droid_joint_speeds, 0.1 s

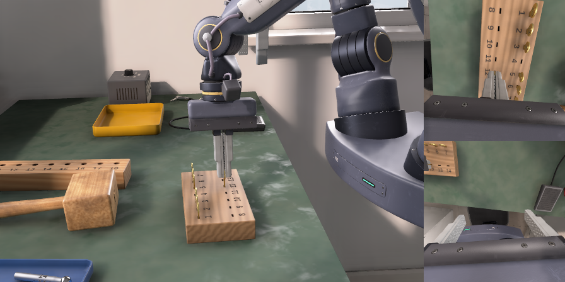R joints -27 11 5 102 -18 78 38, 363 -101 1024, 0 0 -100, 0 -100 0, 110. L joints -27 41 -8 94 -26 58 118, 479 96 862, 2 15 -99, 99 -15 0, 1. Torso joints 439. Camera 696 912 1200, -22 -92 -32, -97 24 -3

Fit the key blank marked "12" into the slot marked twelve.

[0.00, 0.00, 0.00, 0.00, 0.00, 0.00, 0.00, 0.00, 0.02, 0.04, -0.02, 0.04, -0.02, -0.09, 0.01, 1.00, 0.000]
